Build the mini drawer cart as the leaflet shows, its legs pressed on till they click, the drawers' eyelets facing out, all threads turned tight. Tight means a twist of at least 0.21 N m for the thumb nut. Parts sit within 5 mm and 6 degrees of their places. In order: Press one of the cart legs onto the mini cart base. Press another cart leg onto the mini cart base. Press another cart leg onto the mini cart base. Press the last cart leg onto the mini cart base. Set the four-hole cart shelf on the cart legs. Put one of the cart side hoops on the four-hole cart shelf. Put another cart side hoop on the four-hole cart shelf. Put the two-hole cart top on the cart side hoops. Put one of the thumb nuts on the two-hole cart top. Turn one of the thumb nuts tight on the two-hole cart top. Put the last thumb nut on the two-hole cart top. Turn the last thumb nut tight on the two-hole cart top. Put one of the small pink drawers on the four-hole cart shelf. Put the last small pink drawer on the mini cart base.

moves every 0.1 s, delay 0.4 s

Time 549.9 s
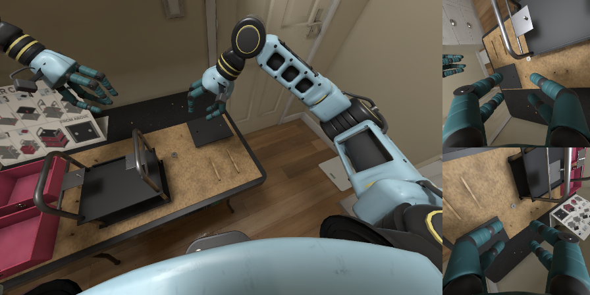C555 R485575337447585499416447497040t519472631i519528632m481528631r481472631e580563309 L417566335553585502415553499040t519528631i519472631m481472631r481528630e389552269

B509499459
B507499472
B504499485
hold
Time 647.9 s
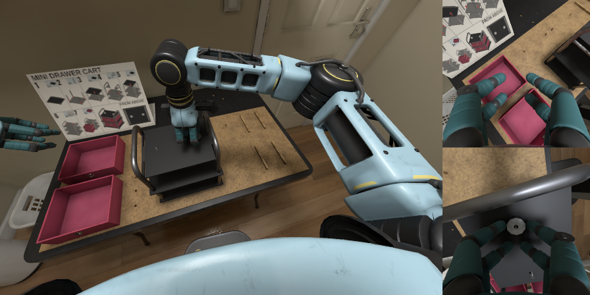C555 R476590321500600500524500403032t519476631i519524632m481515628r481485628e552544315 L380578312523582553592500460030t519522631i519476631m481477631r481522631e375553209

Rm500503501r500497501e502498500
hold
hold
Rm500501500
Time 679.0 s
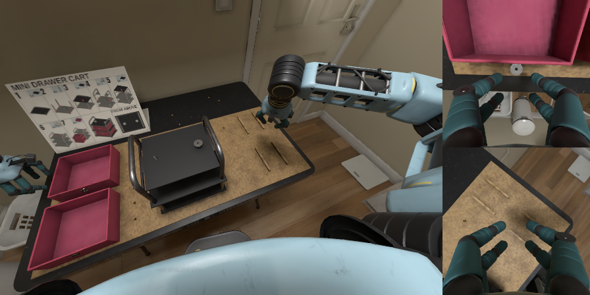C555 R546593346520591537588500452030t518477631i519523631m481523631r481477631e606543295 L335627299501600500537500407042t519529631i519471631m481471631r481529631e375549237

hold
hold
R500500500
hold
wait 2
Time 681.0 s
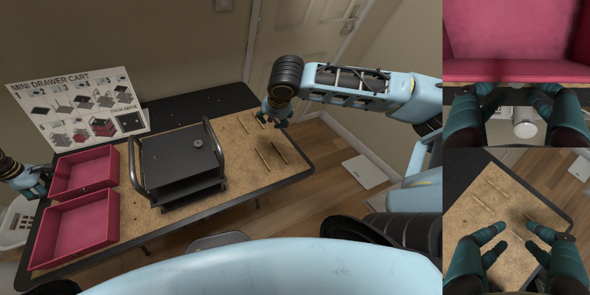C555 R546593346520591537588500452030t518477631i519523631m481523631r481477631e605543295 L335640299500600500537500407036t519526631i519474631m481475631r481526631e376554241

R501500499 Li500505500
Lt500496501i500506500m500505500
Lt500496501i500506500m500505500r500496501
Lt500495500i500506500m500505500r500496501
Lt500494500i500506500m500505500
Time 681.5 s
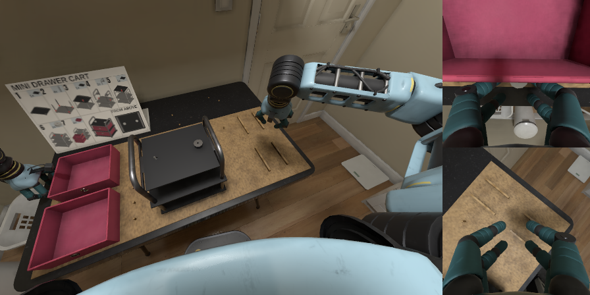C555 R546593346520591537588500452030t518477631i519523631m481523631r481477631e605543295 L335640299500600500537500407032t518523631i519475631m481477631r481524631e376554241

Lt500493500i500501500m500505500r500495500
Lt500499500m500505500r500494500
Lm500505500r500494500
L500501500m500505500r500494500
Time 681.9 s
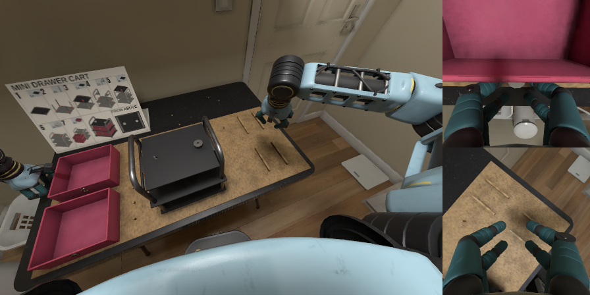C555 R546594346520591537588500452030t518477631i519523631m481523631r481477631e605543295 L335640299500600500537500407024t518520632i519480632m481482631r481520631e376554241

Lm500505500r500494500
Lm500505500r500494500
Lm500505500r500494500
Lm500505500r500494500
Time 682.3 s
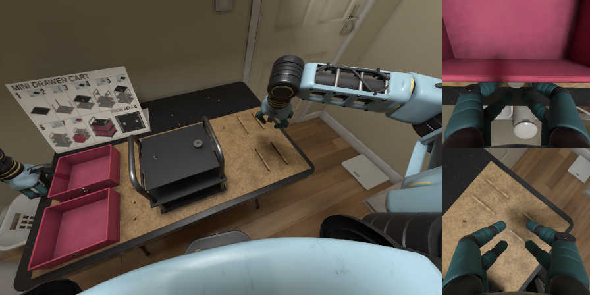C555 R546594346520591537588500452030t518477631i519523631m481523631r481477631e605543295 L335640299500600500537500407025t518520632i519479632m481488631r481513631e376554241

Lt500495498i500507498m500504498r500495498
Lt500490496i500514495m500510494r500489494
Lt500485495i500521492m500517490r500483490
Lt500486495i500522491m500517490r500483490
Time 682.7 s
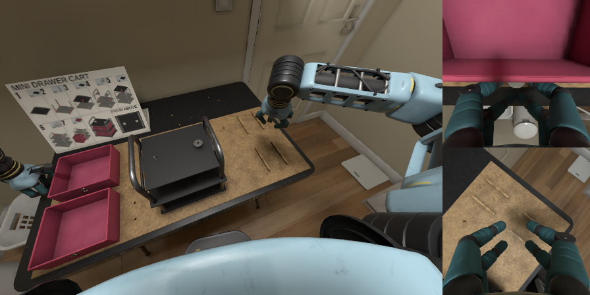C555 R546594346520591537588500452030t518477631i519523631m481523631r481477631e605543295 L335640299500600500537500407025t518520632i519479632m481493631r481507632e376554241

L501498499
L501490499i500521492m500516491
L501480499t501488496
L501464499
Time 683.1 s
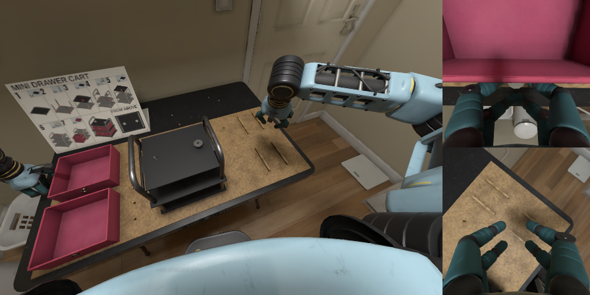C555 R546594346520591537588500452030t518477631i519523631m481523631r481477631e605543295 L335640299500600500537500407021t518517631i519481631m481494630r481505630e376554241

L501452499500500499500
L504443499500502499500
L509440499500504499500
L520446501500511500500e498486482
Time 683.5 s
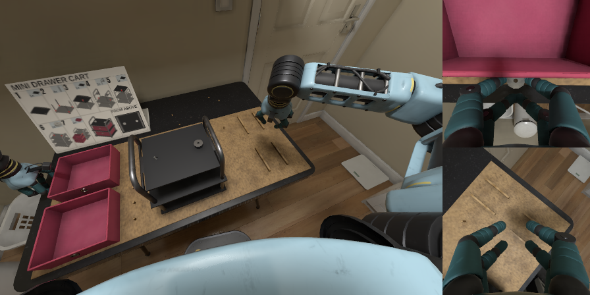C555 R546593346520591537588500452030t518477631i519523631m481523631r481477631e605543295 L336635299500600500537500407021t519517631i519481631m481494630r481505630e375552239

L531454502500517500500
L539463503499522500500
L543468502499525500500
L545470503499526500500
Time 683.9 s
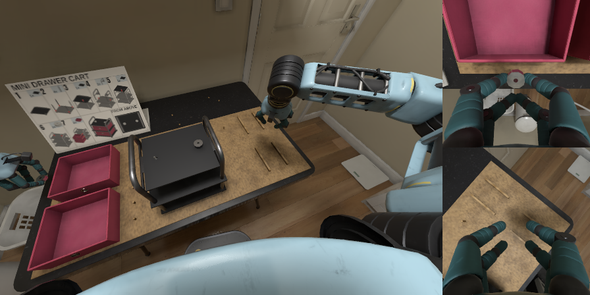C555 R546594346520591537588500452030t518477631i519523631m481523631r481477631e605543295 L338618299500600501533501406021t519518631i519481631m481494630r481505630e374548232

L546470503500526499500
L546471503500526499500
L546471503500527499500
L546471502499527500500t499488496i501521491
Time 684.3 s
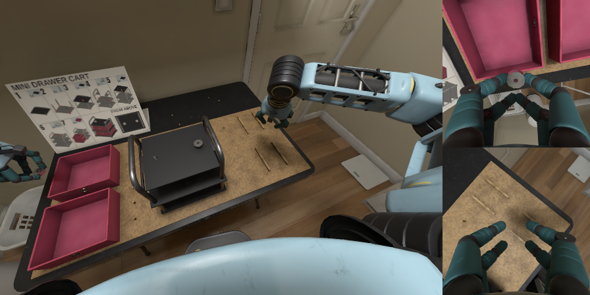C555 R546594346520591537588500452030t518477631i519523631m481523631r481477631e605543295 L350607300499600500508500400021t519518631i519481631m481494630r481505630e373546227

L545471503499526500500
L545473502499526499500
L545474503499526499500
L545476503500526499500e502489509
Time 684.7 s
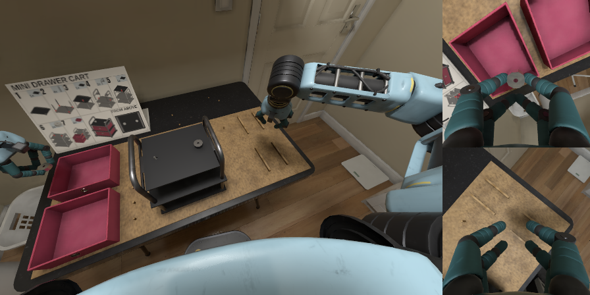C555 R546594346520591537588500452030t518477631i519523631m481523631r481477631e605543295 L364598302499600501480501402021t519518631i519481631m481494630r481505630e373546225

L544477503500525499500
L543478502500525499500
L543479502499525499500
L543481502499525500500
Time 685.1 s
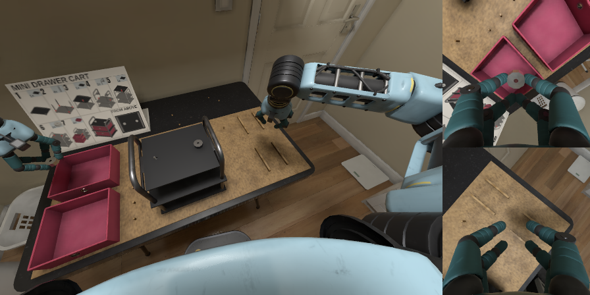C555 R546594346520591537588500452030t518477631i519523631m481523631r481477631e605543295 L377590303499600500454500411021t518518631i519481631m481494630r481505630e374544226

L542482503499524500500
L542483503500524500500
L541484503500524499500
L541486502500523499500
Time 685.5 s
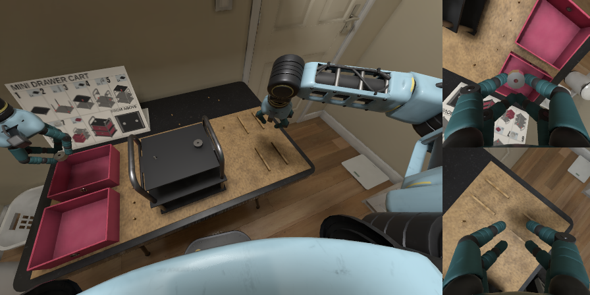C555 R546593346520591537588500452030t518477631i519523631m481523631r481477631e605543295 L390583304500600500432500427021t518518631i519481631m481494630r481505630e374540230

L540487502500523499500
L539488502500523499500e507485517
L539489502500523499500
L539490502500522500500
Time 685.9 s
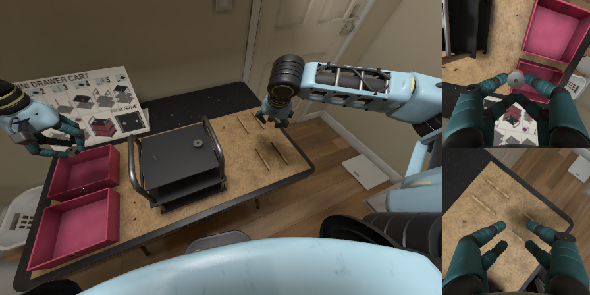C555 R546593346520591537588500452030t518477631i519523631m481523631r481477631e605543295 L403578305499600500415500447021t518518631i519481631m481494630r481505630e376536235

L538491502500522500500
L538492502500522500500
L538493502500522499500
L538493502500522499500
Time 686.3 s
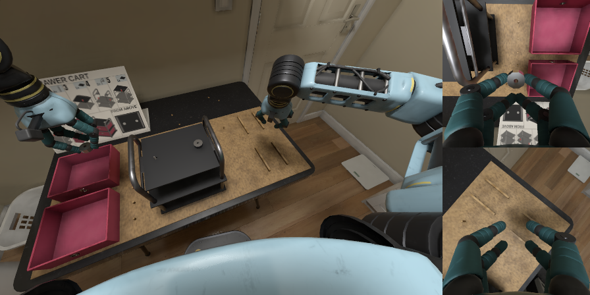C555 R546593346520591537588500452030t518477631i519523631m481523631r481477631e605543295 L415575306500600500405500469021t518518631i519481631m481494630r481505630e378532240

L537494502500522499500e513488520
L537494502500522499500
L537494502500521499500
L537494502500521500500
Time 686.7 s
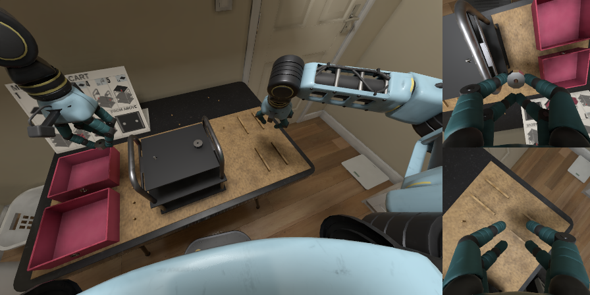C555 R546594346520591537588500452030t518477631i519523631m481523631r481477631e605543295 L427572307500600500400500492021t518518631i519481631m481494630r481505630e381528247

L537494502500521500500
L537494502500521500500
L536495502500521499500
L535501501500521499500e518494520
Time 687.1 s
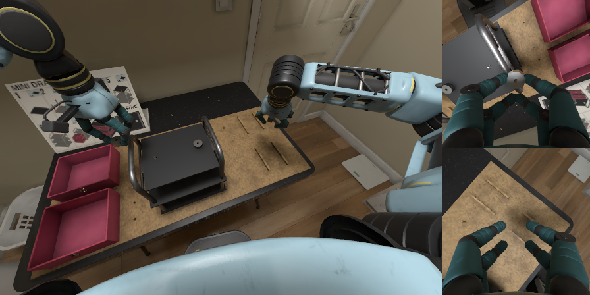C555 R546593346520591537588500452030t518477631i519523631m481523631r481477631e605543295 L439571308500600500401500516021t518518631i519481631m481494630r481505630e386525254

L532509501500519499500e517496519
L524520501501515499500
L516527500
L508523499501505499500
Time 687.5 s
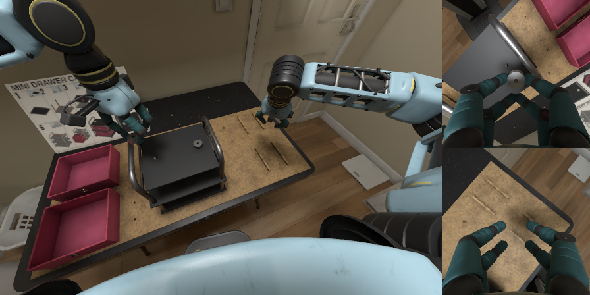C555 R546593346520591537588500452030t518477631i519523631m481523631r481477631e605543295 L450569309500600500408500538021t518518631i519481631m481494630r481505630e392522261

L503514499500502500500
hold
hold
L499500499
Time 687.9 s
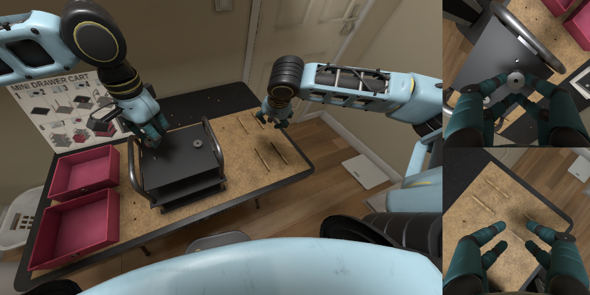C555 R546594346520591537588500452030t518477631i519523631m481523631r481477631e605543295 L457576310500600500413500550021t518518631i519481631m481494630r481505630e394524265

hold
hold
hold
L499500498
L498500498
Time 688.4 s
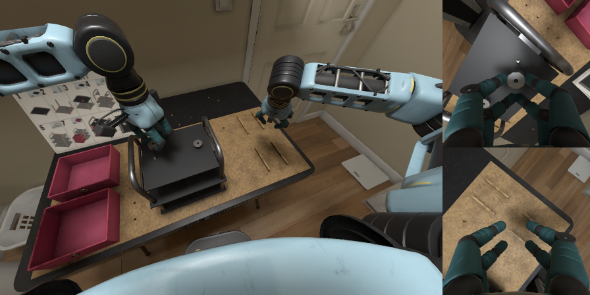C555 R546594346520591537588500452030t518477631i519523631m481523631r481477631e605543295 L457578310500600500414500551021t518518631i519481631m481494630r481505630e394524266

hold
hold
hold
L500500499
hold
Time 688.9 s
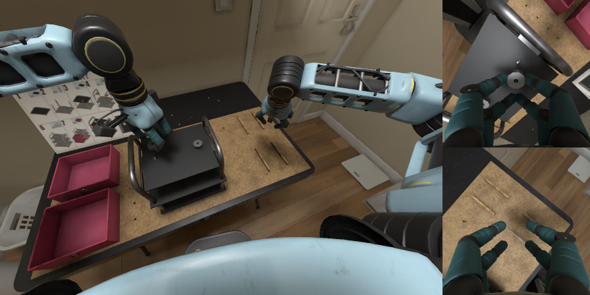C555 R546594346520591537588500452030t518477631i519523631m481523631r481477631e605543295 L456578310500600500414500550021t518518631i519481631m481494630r481505630e394524265

hold
L500508499
L500515499
L500515499
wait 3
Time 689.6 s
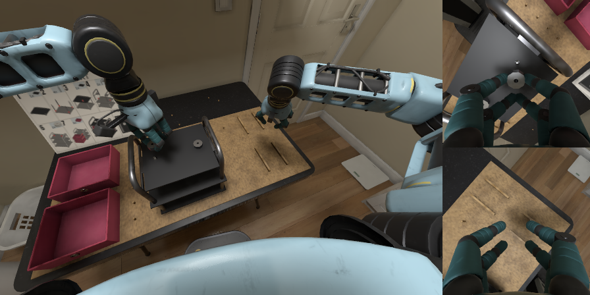C555 R546594346520591537588500452030t518477631i519523631m481523631r481477631e605543295 L456579310500600500414500551021t518518631i519481631m481494630r481505630e394525266

hold
L497503495
L494506492501500499500
L492509490
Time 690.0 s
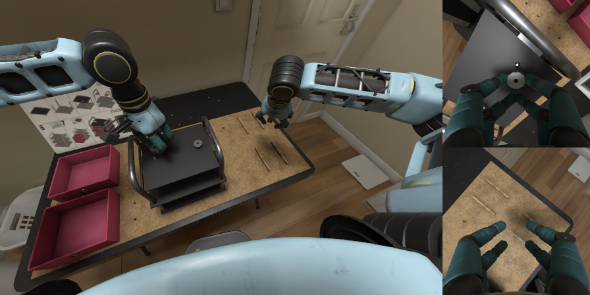C555 R546594346520591537588500452030t518477631i519523631m481523631r481477631e605543295 L457582310500600500414500551021t518518631i519481631m481494630r481505630e394526266

L492509490
L495509492
L497508495
L499508497
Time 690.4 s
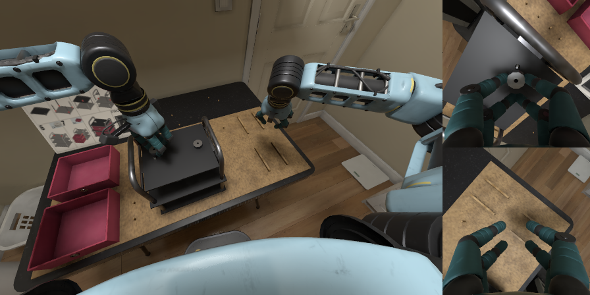C555 R546594346520591537588500452030t518477631i519523631m481523631r481477631e605543295 L455584308500600501414500550021t518518631i519481631m481494630r481505630e392527264

L499507498
L500505499
hold
hold
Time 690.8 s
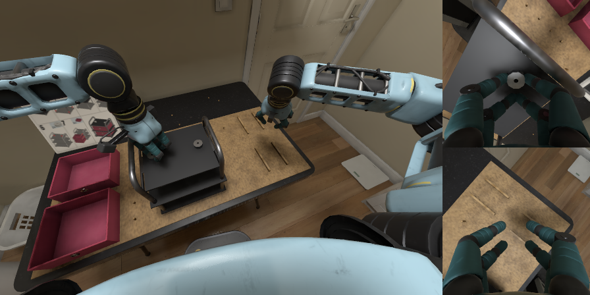C555 R546594346520591537588500452030t518477631i519523631m481523631r481477631e605543295 L454587307501600501414500550021t518518631i519481631m481494630r481505630e390529263

hold
L500501498500512500500e501499500
L502501497500525500500
L503501495500542500500
L504501493500554500500e500504502
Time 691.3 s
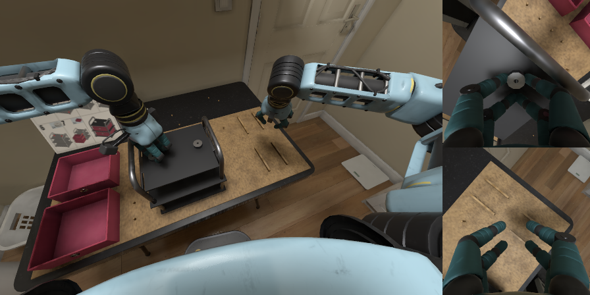C555 R546594346520591537588500452030t518477631i519523631m481523631r481477631e605543295 L454588307501600501414500550020t518518631i519481631m481494630r481505630e390529264

L504501492500562500500e499505502
L504501491500566500500e499506502
L502501491500565500500e498507501
L501501491501560499500e497507499
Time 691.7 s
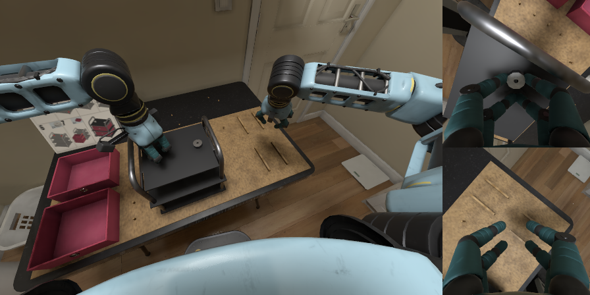C555 R546593346520591537588500452030t518477631i519523631m481523631r481477631e605543295 L455587306501600500431500572020t518518631i519481631m481494630r481505630e390529264

L500501492500548499500
L499501494500535500500
L499501496500521500500
L499501498
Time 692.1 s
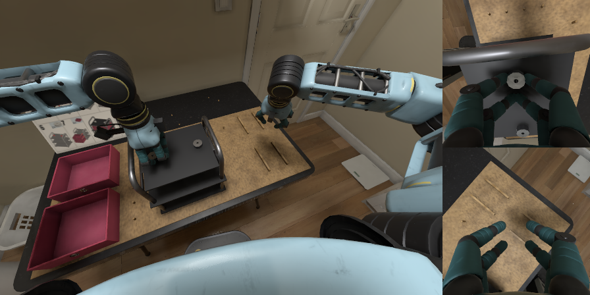C555 R546593346520591537588500452030t518477631i519523631m481523631r481477631e605543295 L456587304501600500492500600021t518518631i519481631m481494630r481505630e390531264

hold
hold
hold
hold
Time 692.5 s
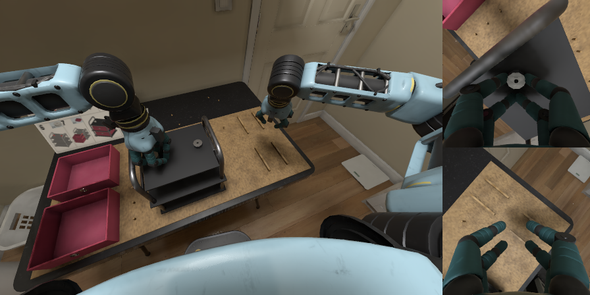C555 R546593346520591537588500452030t518477631i519523631m481523631r481477631e605543295 L456588302500600500529500596020t518518631i519481631m481494630r481505630e390532264

L501501500500491500500t500494498i500511496m500508496r500492496
L502500501501479500500t500499500i500499500m500501500r500501500
L502500504501459500500t500502500i500498500m500498500r500502500e505494503
L500500507500443500500t500504500i500496500m500496500r500504500e505492502
L498500509500431500500t500509500i500491500m500485500r500514500e504493502
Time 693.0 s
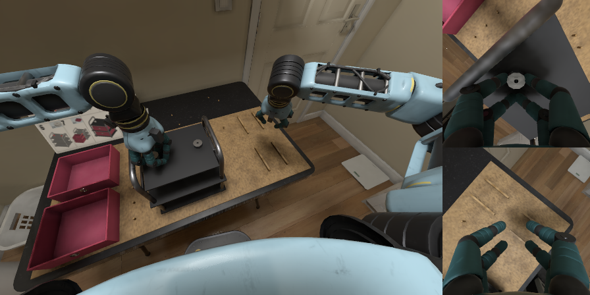C555 R546593346520591537588500452030t518477631i519523631m481523631r481477631e605543295 L456588302501600500531500595020t518518631i519481631m481494630r481505630e390532264

L496499510500426500500t501510499m500484500r500516500e504492501
L494499509500424500500t501505500i500496500m500486501e502493499
L492499508500427500500t501498500i500502500r500508500e500493497
L493500505500446500500e500494497
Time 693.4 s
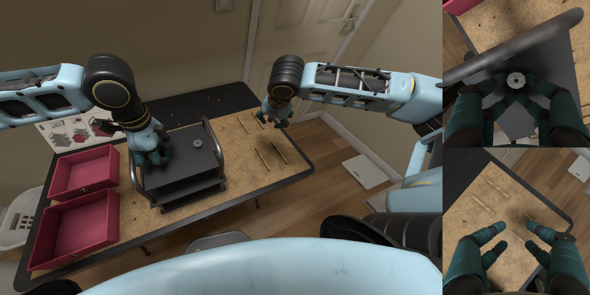C555 R546593346520591537588500452030t518477631i519523631m481523631r481477631e605543295 L457588304500600500488500599027t518521631i519478631m481492630r481508631e391530265

L496500502500468500500e500497499
hold
hold
hold
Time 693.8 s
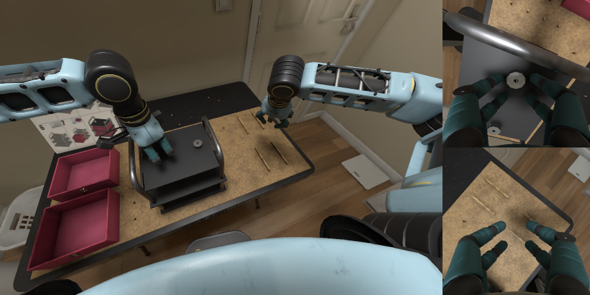C555 R546593346520591537588500452030t518477631i519523631m481523631r481477631e605543295 L455588307500600500420500560037t519527631i519473631m481477631r481523631e391528264

hold
Lt500495500i500505500m500505500r500496500
hold
Lt500495500m500505500r500496500
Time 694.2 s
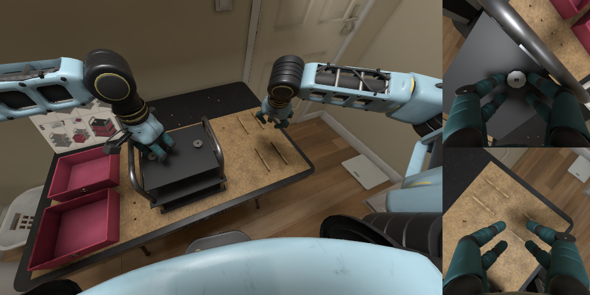C555 R546594346520591537588500452030t518477631i519523631m481523631r481477631e605543295 L454588307500600500410500544033t519524631i519475631m481476631r481524631e391528264

Lt500499499m500503499
Lt500494498i500510497m500510497r500491497
Lt500488496i500518493m500517493r500483494
L500499499500503500500t500486495i500521491m500519492r500480492
L502499497500520500500t500484495i500522491m500516493r500484493
L505499495500541500500t500485495i500521492m500508497r500492497
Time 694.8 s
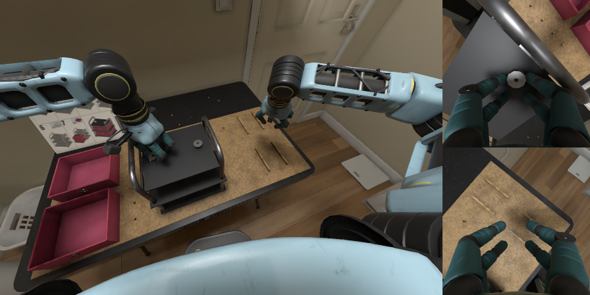C555 R546594346520591537588500452030t518477631i519523631m481523631r481477631e605543295 L454588307500600500410500544026t519521631i519479631m481481631r481520631e391528264

L507499492501559500500t500488497i500518494m500504499r500496499e500506503
L507499490501570500500t500490497i500515495m500501500r500499500e500505502
L505499488500574500500t500493498i500512496m500498501r500502501e497506500
L503499487500575500500t500495499i500509498m500496502r500504502e498507500
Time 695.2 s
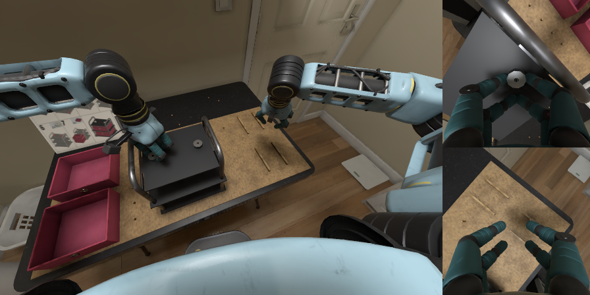C555 R546594346520591537588500452030t518477631i519523631m481523631r481477631e605543295 L455588307500600500415500553022t519519630i519481630m481495626r481507626e391529264

L501499488500567500500t500496499i500507498m500494502r500506502e497507499
L499500490500556500500t500497499i500505498m500493502r500506502e496506498
L499500493500537500500i500505499m500494502r500506502
Lt500498500i500504499m500495502
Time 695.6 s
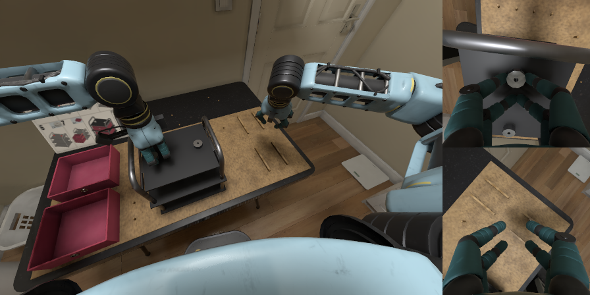C555 R546594346520591537588500452030t518477631i519523631m481523631r481477631e605543295 L457588304500600500472500596023t519519631i519480631m481493627r481508627e391530265

Lt500496499i500506498m500499500r500501500
Lt500494498i500510497m500503499r500497499
hold
Lt499495498i500508497r500498499
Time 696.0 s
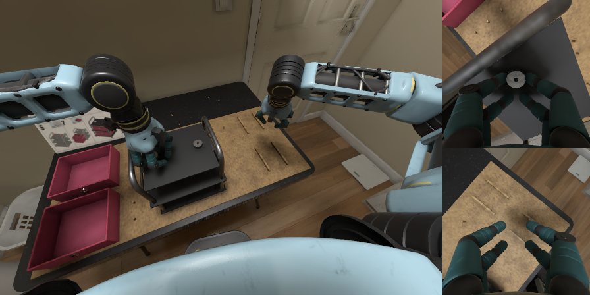C555 R546593346520591537588500452030t518477631i519523631m481523631r481477631e605543295 L457588302500600500529500596024t519520631i519479631m481487629r481514630e390532264

L500499499500499500500t500497499i500506498m500501500
L500500500500491500500t500499500i500502500m500499500r500501500
L500500502500479500500t500501500i500499500m500497500r500502500
L500500505500459500500t500503500i500497500m500495501r500505501
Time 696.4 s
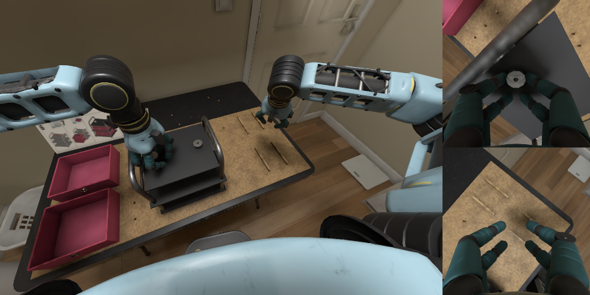C555 R546594346520591537588500452030t518477631i519523631m481523631r481477631e605543295 L457588301500600500533500594023t519519631i519480631m481488629r481513629e390532264

L499500508500442500500t500505500i500495500m500494501r500506501e504494502
L497499510500430500500i500496500e504492501
L496499511500425500500t500502500i500498500m500493501r500506501e504490500
L494499509500423500500m500493501r500506501e502492499
